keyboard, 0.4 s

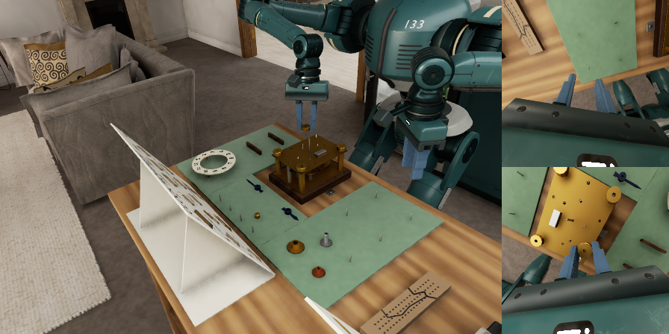R 105 485 897, -7 97 -23, -96 0 29, 24. L 287 451 615, 0 100 0, -4 0 100, 34. Base. Camera 621, -6 56 83, 99 10 0

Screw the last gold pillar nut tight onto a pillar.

R> d24 f18 w18 k1 q9 x23
